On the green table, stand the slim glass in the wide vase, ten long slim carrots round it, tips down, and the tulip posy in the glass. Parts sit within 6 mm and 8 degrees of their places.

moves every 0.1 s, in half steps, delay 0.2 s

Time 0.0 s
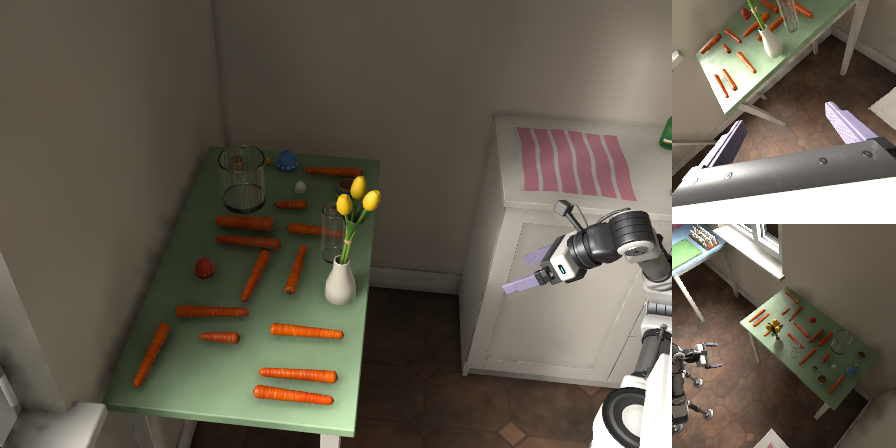C541 R596730485435571525553519583110e684758494

hold
R500498500
R500492500e500492500
R500484500e500484500
R500478500e500478500
R500472500e500470500
R500462500e500462500
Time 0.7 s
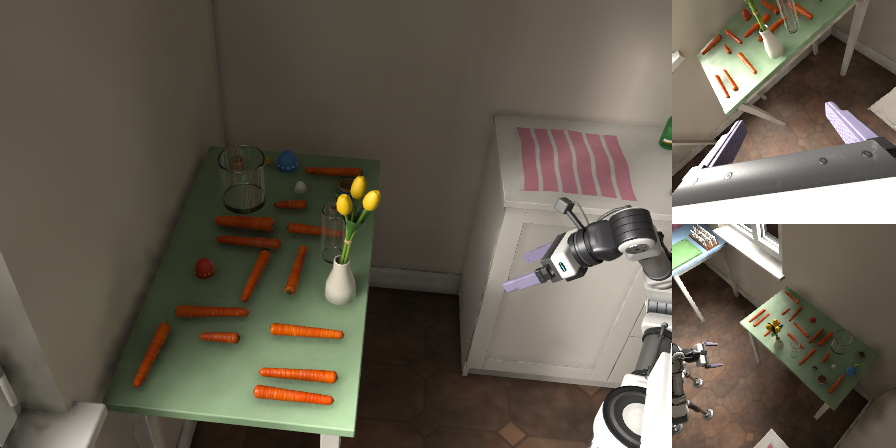C541 R596728485435571525552519583110e684757494

R500456500e500456500
R500452500e497452500
R500450500e497452500
R500458500e498460501
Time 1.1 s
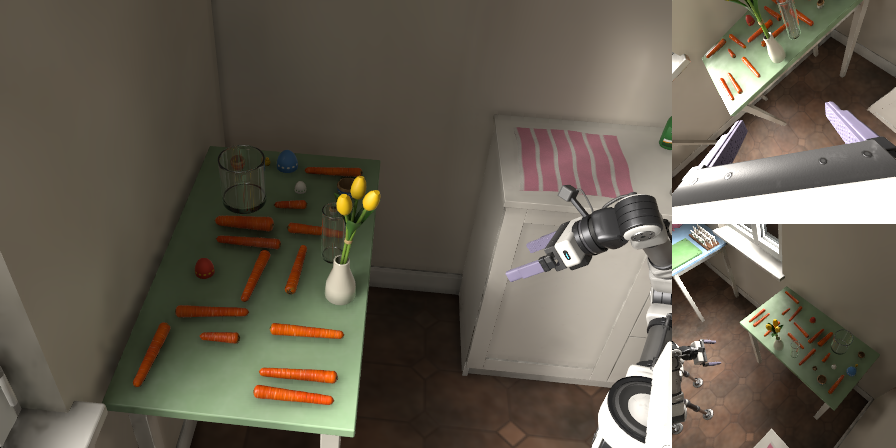C541 R596720485435571525552519583110e684749494

R500460500e500460500
R500460500e500460500
R500462500e500462500
R500464500e500464500
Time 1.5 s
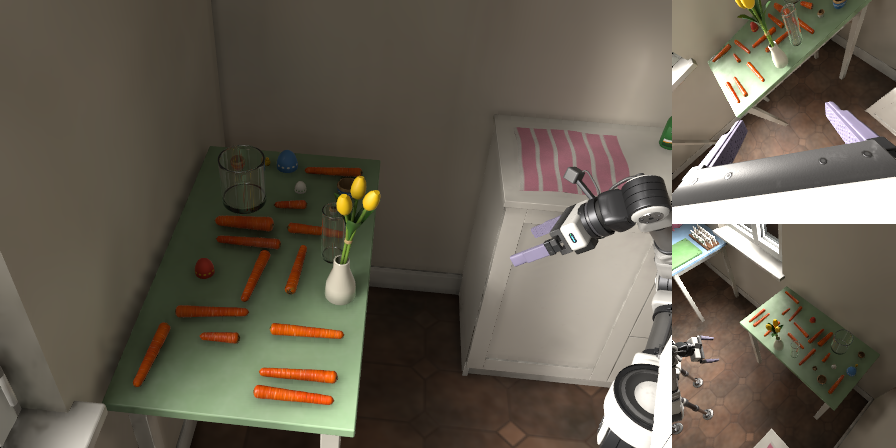C541 R596710485435571525552519583110e683739494

R500464500e500464500
R500464500e500464500
R500464500e500464500
R500466500e500466500
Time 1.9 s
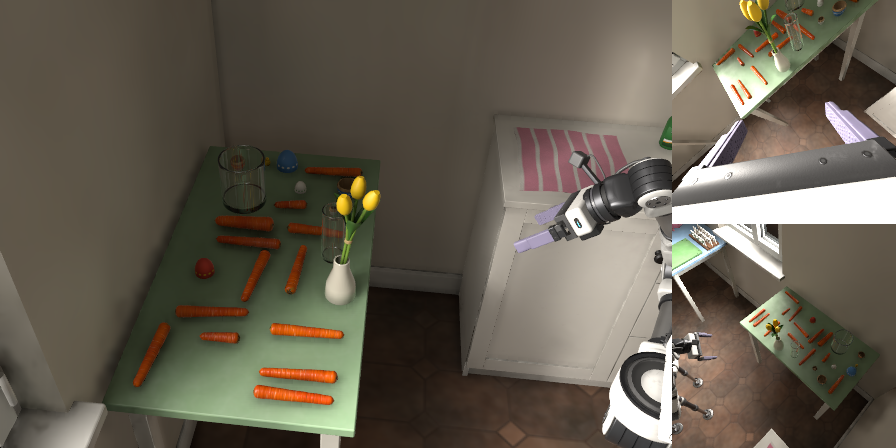C541 R596702485435572525552519583110e683731494

R500468500e500468500
R500470500e500468500
R500462500e500462500
R500458500e500460500
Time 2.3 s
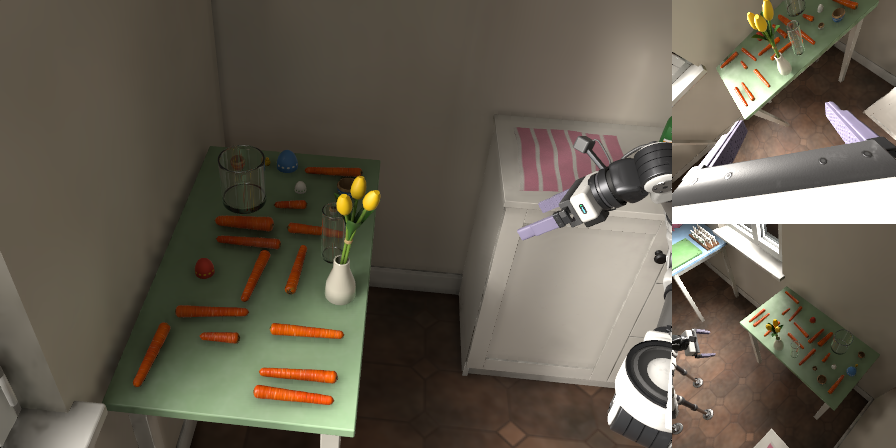C541 R596695485435572525552519583110e683723494

R500464500e500464500
R500466500e500464500
R500462500e500462500
R500460500e500462500
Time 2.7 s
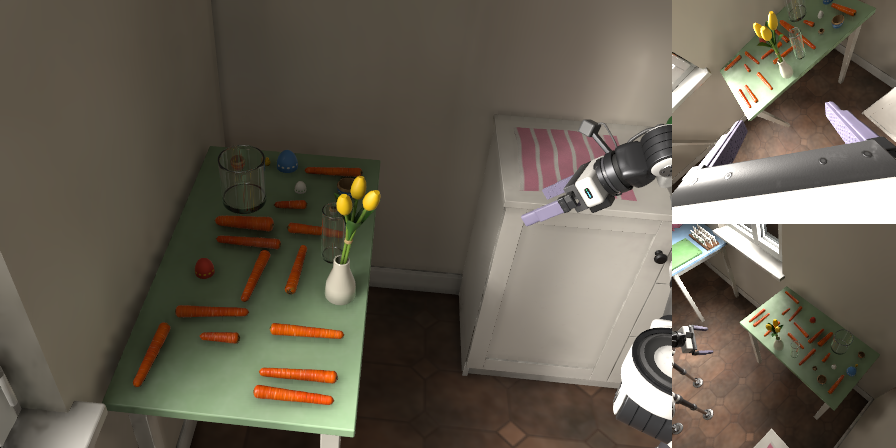C541 R596687485435572525552519583110e683715494

R500466500e500466500
R500466500e500466500
R500468500e500466500
R500462500e500462500
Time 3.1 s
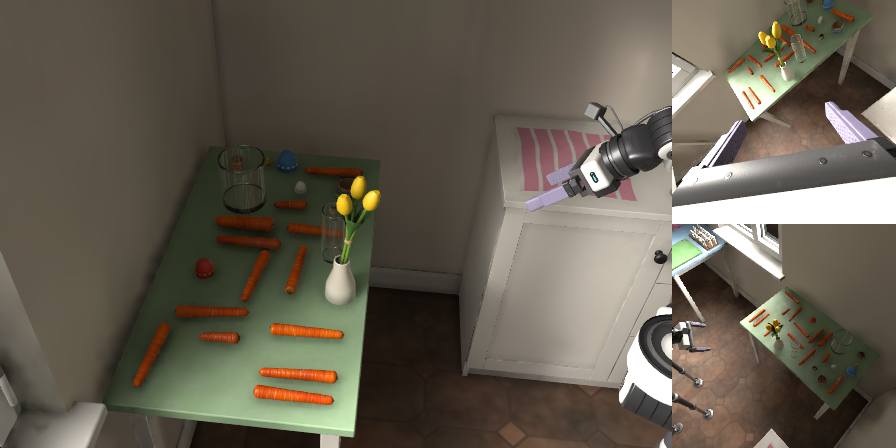C541 R596679485435571525552519583110e683707494

R500462500e500462500
R500464500e500464500
R500464500e500464500
R500464500e500464500
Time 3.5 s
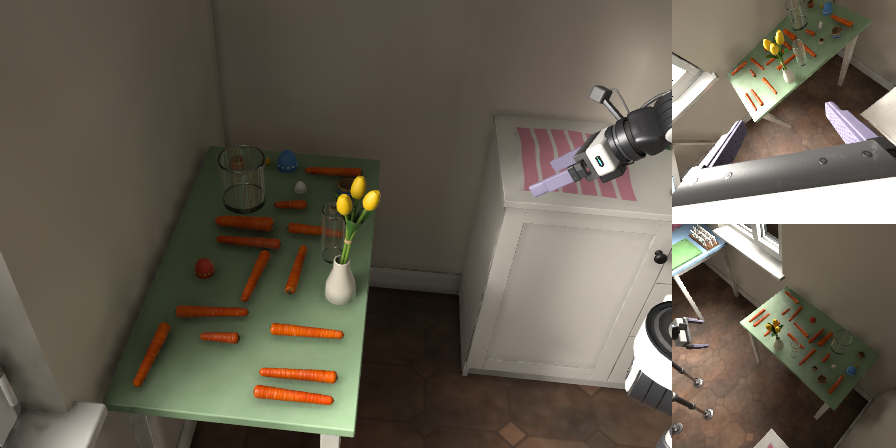C541 R596671485435571525552519583110e683699494

R500464500e500464500
R500466500e500464500
R500462500e500460500
R500456500e500456500
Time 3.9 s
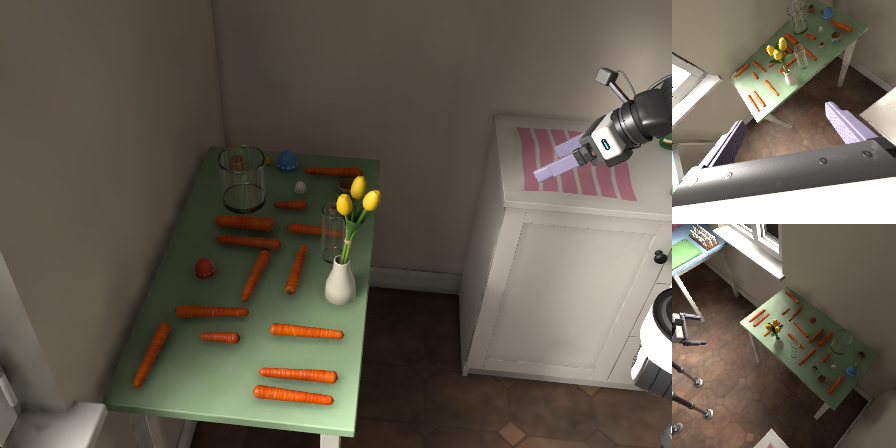C541 R596663485435572525552519583110e683692494

R500456500e500456500
R500460500e502458499
R500466500e503464500
R500472500e503472500
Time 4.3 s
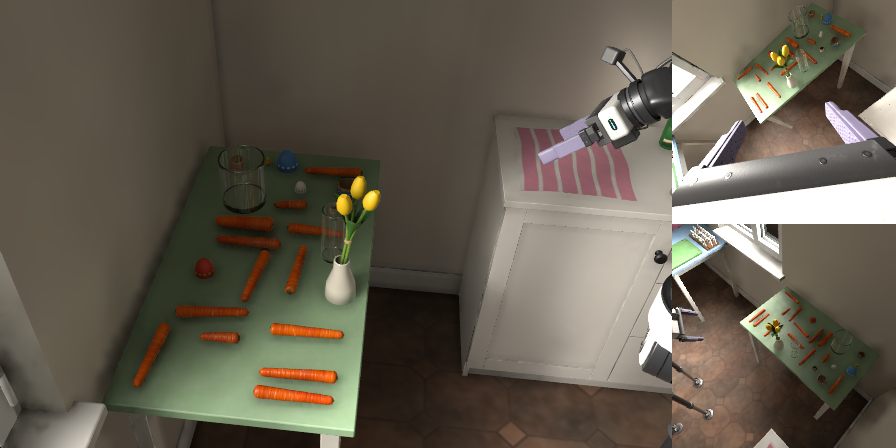C541 R596654485435572525552519583110e683683494

R500480500e500478500
R500488500e500488500
hold
hold
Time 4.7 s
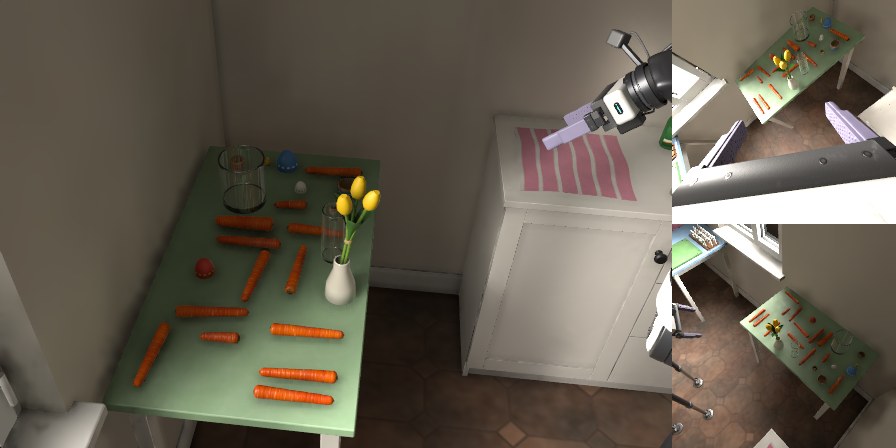C541 R596648485435572525552519583110e684676494

hold
R498498501
R494496505498504504500
R483492511497508508500
R474488519495512512500
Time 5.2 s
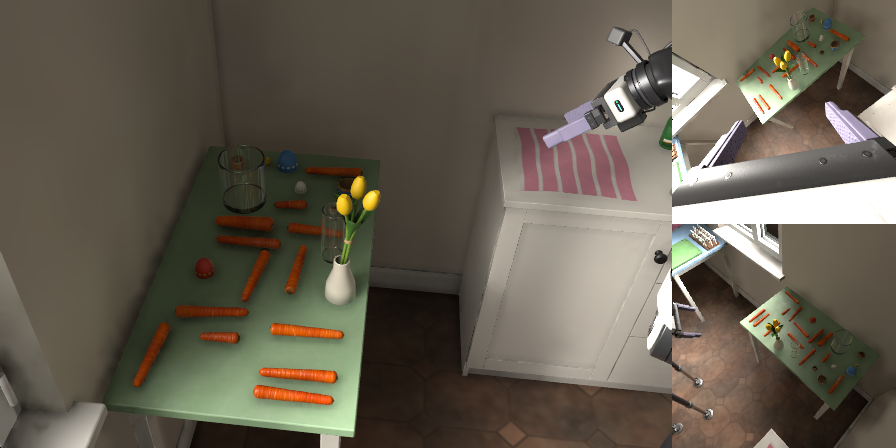C541 R596647485435571525552519583110e684676494

R465482527493516519500e494498502
R457476536490520525500e497500503
R450472546489524530500e493500504
R443466554487526534500e491500505
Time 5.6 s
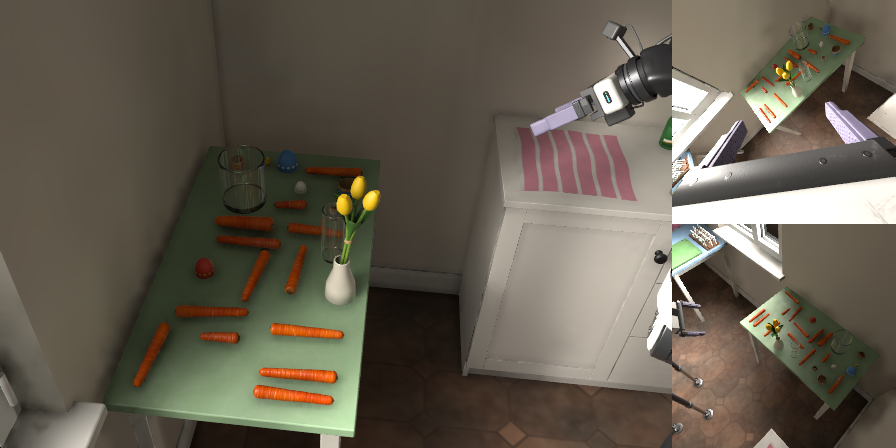C541 R590645489431566528557527577110e682676495

R438462560487528540500e487500506
R435456566488530544500e485498507
R433452570487528550500e484504509
R435448571487526553500e479502510
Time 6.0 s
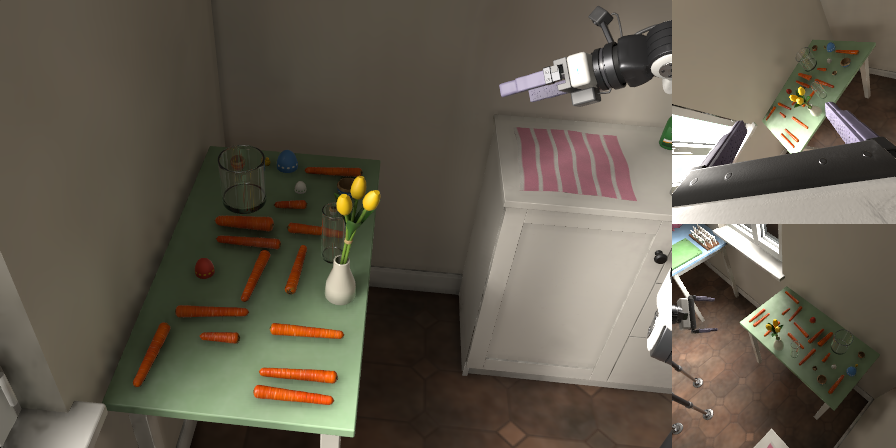C541 R578638500422551536561549562110e680675496

R435446571489524554500e478502511
R434442567491518557500e479500510
R436444560495512559500e481502508
R436448552498504559500e477504509
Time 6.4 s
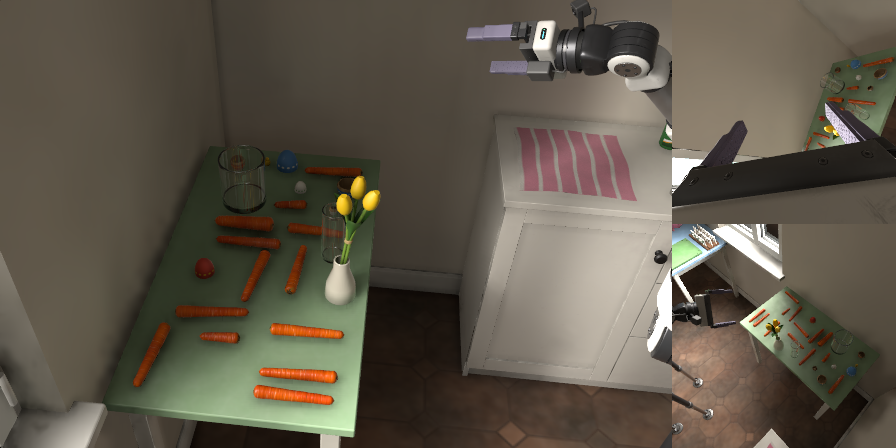C541 R564627515416525548548576545110e676675498

R435454535500496555500e479504510
R435464519502486551500e477504509
R431476499506478544500e472504511
R428494480510468536500e477506509
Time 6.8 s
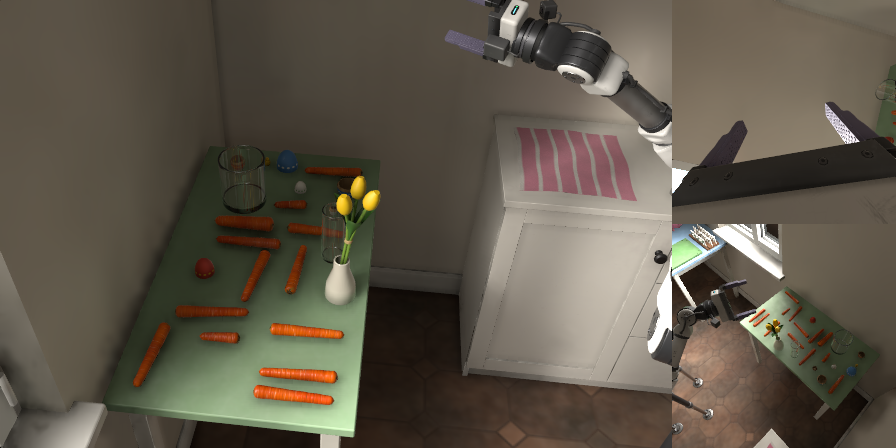C541 R550616526414490550513591540110e671675500

R427512460511460525500e474504509
R428528446513456512500e475500508
R434542435520454502500e477498507
R443554430525456492500
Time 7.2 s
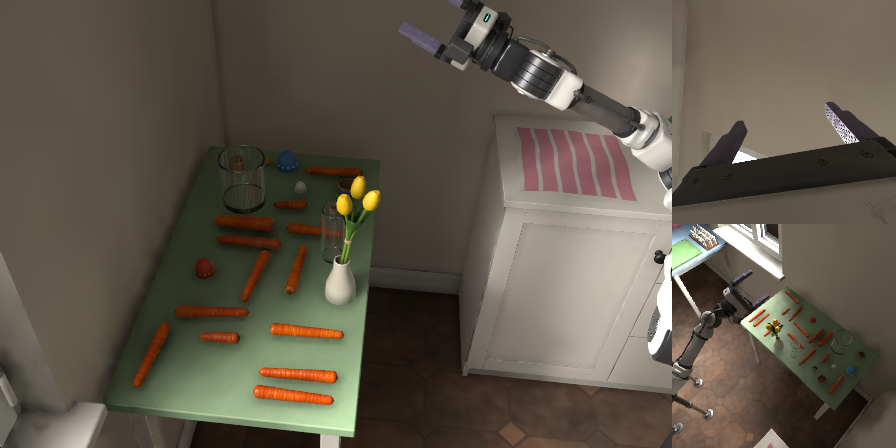C541 R535614522411465529479588543110e666676502

R453562432530460483500e478496505
R462566440537466476500e480490504
R471572451544472468500e483482501
R481570469548478467500e484478500
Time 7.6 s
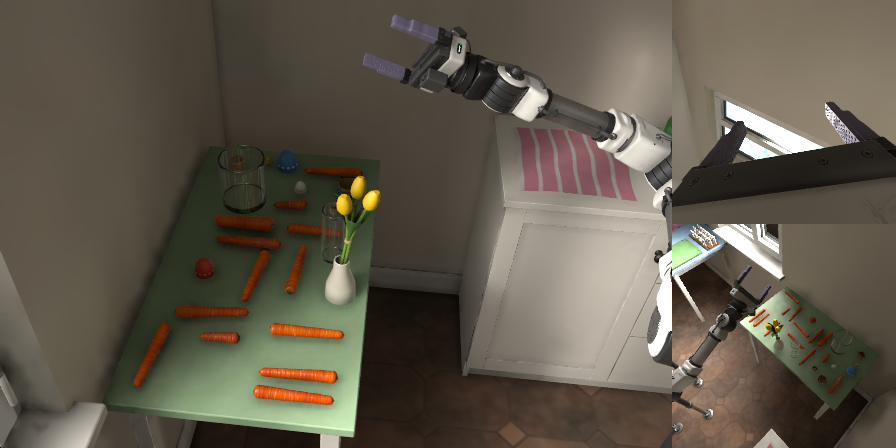C541 R522624508406467493468581549110e661676504

R488570486550486466500e484480500
R495568504550492466500e484480500
R501566523548498464500e484482500
R507562536547502463500e484482500
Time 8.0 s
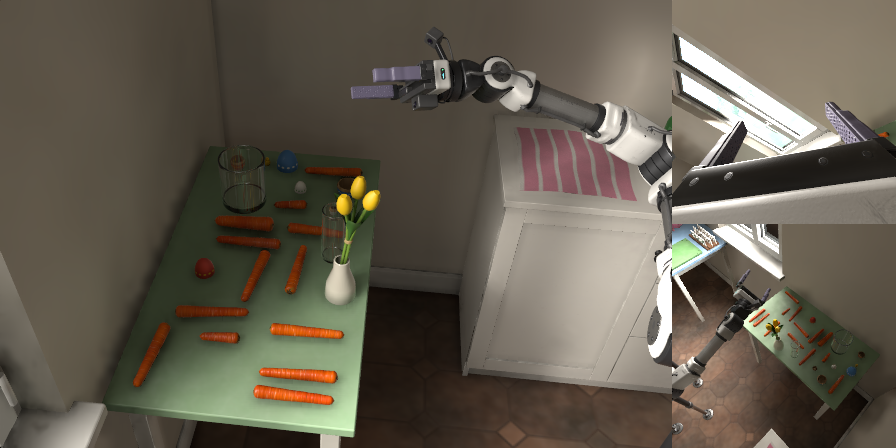C541 R518640501404496471476567571110e657672504

R512560548544506462500e486482499
R517554559540510463500e486482499
R522548566534512466500e486482499
R526540567530514467500e490484498
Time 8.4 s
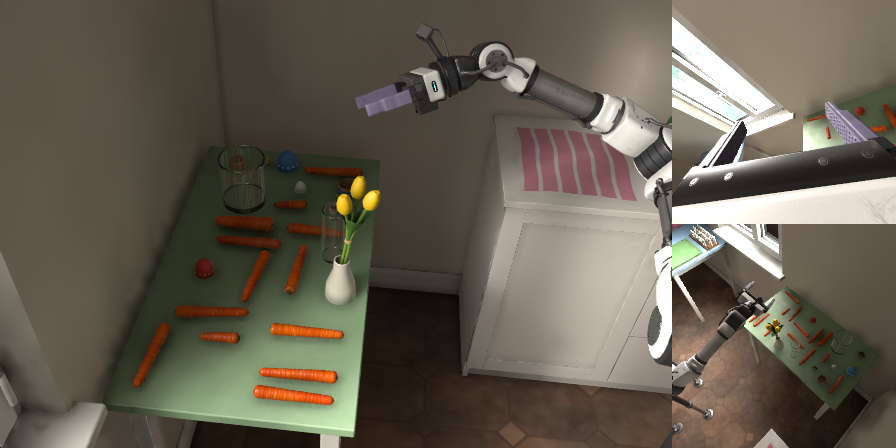C541 R519654508408531476491542590110e654669504

R529532568527516469500e489486499
R530524563524518472500e489486499
R531518558520518475500e493488498
R527514550516516479500e493490498
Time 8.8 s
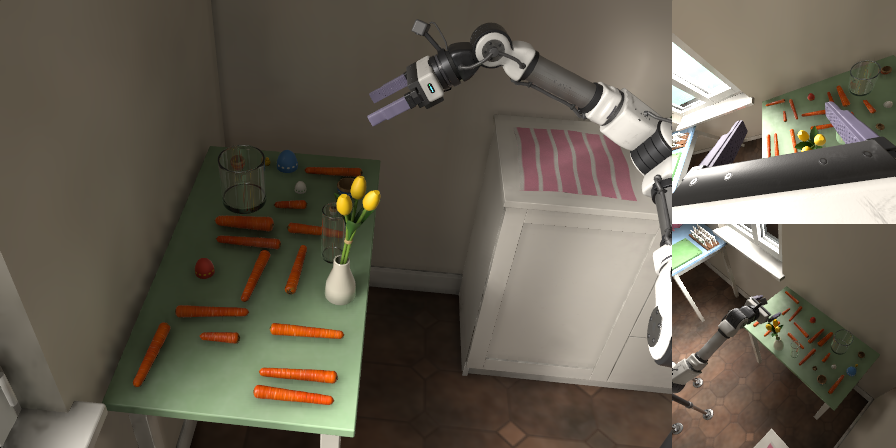C541 R524663522417556495508520598110e652666504

R524508543513514484500e496492498
R520506533510510487500e496494498
R517504523508508491500e497496500
R510502515505506493500e497498500
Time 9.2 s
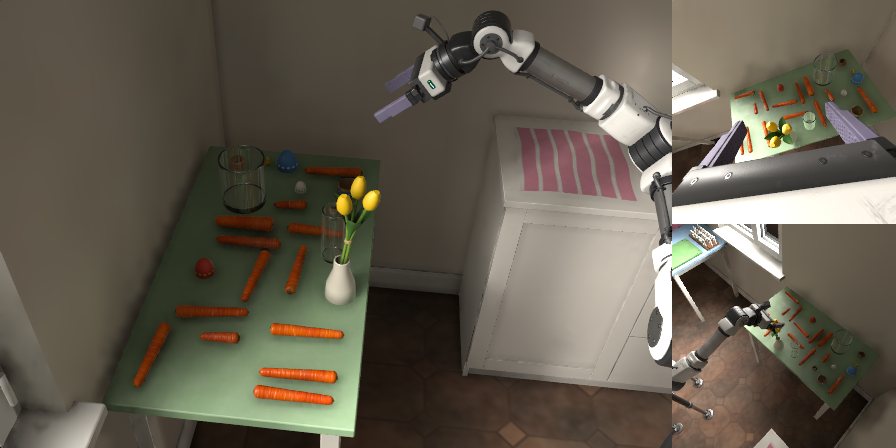C541 R530666534427568513522505597110e650664503

hold
hold
hold
B502499500
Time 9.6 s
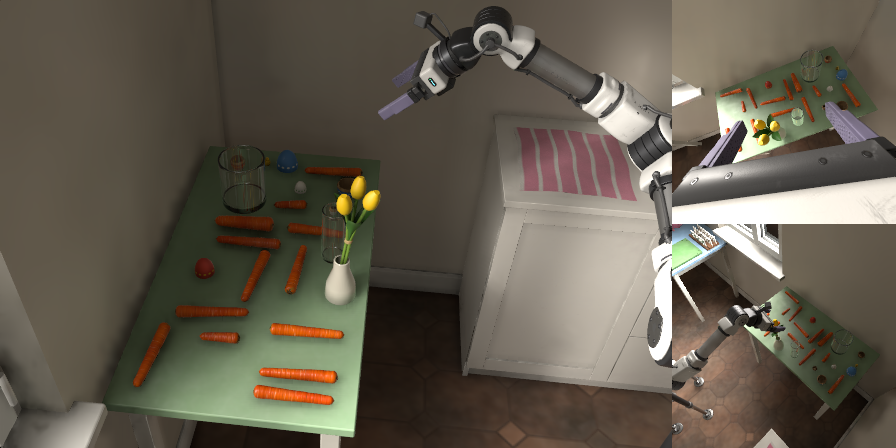C541 R532667537432571518526500597110e650664503

B507495499
B515489499
B523484499
B530479498
